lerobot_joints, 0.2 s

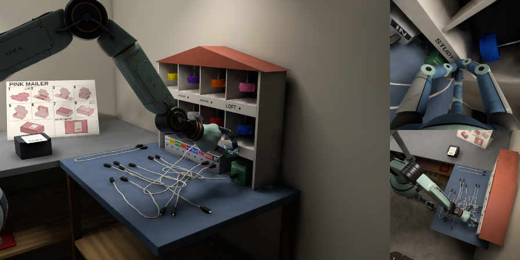R joints 17 49 91 -20 -31 74, 723 -188 124, 88 -10 -47, 13 -89 44, 6, tips 0 -4 142, 10 5 147, -10 15 145. Torso joints 288. Base. Camera -17 -975 454, 58 78 -24, 80 -59 1
{"j1.pos": 17.0, "j2.pos": 49.4, "j3.pos": 91.4, "j4.pos": -19.8, "j5.pos": -31.1, "j6.pos": 74.0, "grip.pos": 4, "thumb_x.pos": 0.0, "thumb_y.pos": -4.0, "thumb_z.pos": 142.4, "index_x.pos": 10.3, "index_y.pos": 4.8, "index_z.pos": 146.8, "middle_x.pos": -9.6, "middle_y.pos": 15.1, "middle_z.pos": 145.4, "t1.pos": 288.4, "forward.pos": 0.0, "left.pos": 0.0, "turn_left.pos": 0.0}

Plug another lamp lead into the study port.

{"j1.pos": 16.9, "j2.pos": 50.0, "j3.pos": 90.3, "j4.pos": -20.3, "j5.pos": -31.1, "j6.pos": 74.4, "grip.pos": 0, "thumb_x.pos": 0.0, "thumb_y.pos": 8.5, "thumb_z.pos": 134.4, "index_x.pos": 8.6, "index_y.pos": 3.7, "index_z.pos": 145.4, "middle_x.pos": 5.2, "middle_y.pos": -2.1, "middle_z.pos": 134.5, "t1.pos": 288.5, "forward.pos": 0.0, "left.pos": 0.1, "turn_left.pos": 0.0}
